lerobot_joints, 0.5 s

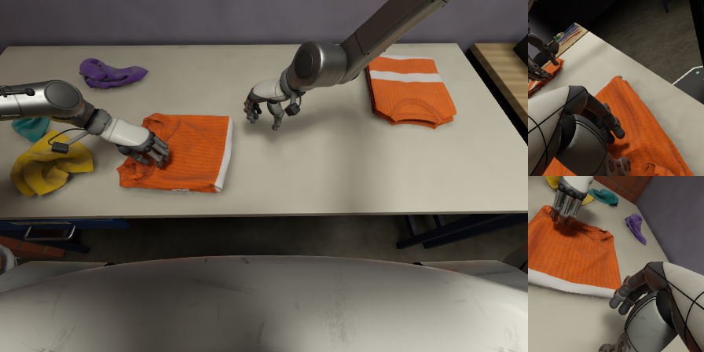R joints 112 39 -138 110 -26 -9 142, 542 0 953, 0 0 -100, 51 86 0, 48, tips 13 19 134, 25 83 135, 6 83 135, -12 84 131. L joints 54 86 -77 121 120 -44 -69, 455 325 882, 0 -3 -100, 6 100 -3, 26, tips 15 -31 133, 24 -72 135, 6 -74 135, -11 -73 131. Torso joints 751. Base. Head 0 62. Camera 120 2 1430, 47 0 -89, 0 -100 0
{"right_j1.pos": 112.1, "right_j2.pos": 38.8, "right_j3.pos": -138.0, "right_j4.pos": 110.5, "right_j5.pos": -25.9, "right_j6.pos": -9.0, "right_j7.pos": 141.9, "right_grip.pos": 47, "right_thumb_x.pos": 13.3, "right_thumb_y.pos": 18.6, "right_thumb_z.pos": 133.9, "right_index_x.pos": 24.7, "right_index_y.pos": 83.1, "right_index_z.pos": 135.4, "right_middle_x.pos": 6.4, "right_middle_y.pos": 83.1, "right_middle_z.pos": 135.3, "right_ring_x.pos": -11.8, "right_ring_y.pos": 83.6, "right_ring_z.pos": 131.5, "left_j1.pos": 54.3, "left_j2.pos": 86.2, "left_j3.pos": -76.7, "left_j4.pos": 120.6, "left_j5.pos": 119.8, "left_j6.pos": -43.6, "left_j7.pos": -68.9, "left_grip.pos": 25, "left_thumb_x.pos": 15.4, "left_thumb_y.pos": -30.8, "left_thumb_z.pos": 132.9, "left_index_x.pos": 24.5, "left_index_y.pos": -71.6, "left_index_z.pos": 134.9, "left_middle_x.pos": 6.0, "left_middle_y.pos": -74.1, "left_middle_z.pos": 134.9, "left_ring_x.pos": -11.0, "left_ring_y.pos": -73.4, "left_ring_z.pos": 131.4, "t1.pos": 750.9, "forward.pos": 0.0, "left.pos": 0.0, "turn_left.pos": 0.0, "pan.pos": -0.1, "tilt.pos": 62.0}

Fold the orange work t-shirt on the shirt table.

{"right_j1.pos": 112.2, "right_j2.pos": 38.8, "right_j3.pos": -138.0, "right_j4.pos": 110.5, "right_j5.pos": -25.8, "right_j6.pos": -8.9, "right_j7.pos": 141.9, "right_grip.pos": 47, "right_thumb_x.pos": 13.6, "right_thumb_y.pos": 19.3, "right_thumb_z.pos": 133.9, "right_index_x.pos": 24.7, "right_index_y.pos": 83.3, "right_index_z.pos": 135.4, "right_middle_x.pos": 6.3, "right_middle_y.pos": 83.2, "right_middle_z.pos": 135.3, "right_ring_x.pos": -11.7, "right_ring_y.pos": 82.9, "right_ring_z.pos": 131.5, "left_j1.pos": 53.3, "left_j2.pos": 85.1, "left_j3.pos": -78.1, "left_j4.pos": 119.7, "left_j5.pos": 118.8, "left_j6.pos": -42.0, "left_j7.pos": -70.0, "left_grip.pos": 21, "left_thumb_x.pos": 15.7, "left_thumb_y.pos": -33.5, "left_thumb_z.pos": 132.9, "left_index_x.pos": 24.5, "left_index_y.pos": -68.6, "left_index_z.pos": 134.7, "left_middle_x.pos": 6.2, "left_middle_y.pos": -71.2, "left_middle_z.pos": 134.9, "left_ring_x.pos": -11.0, "left_ring_y.pos": -71.8, "left_ring_z.pos": 131.4, "t1.pos": 750.3, "forward.pos": -0.1, "left.pos": 0.0, "turn_left.pos": 0.0, "pan.pos": -0.1, "tilt.pos": 62.0}
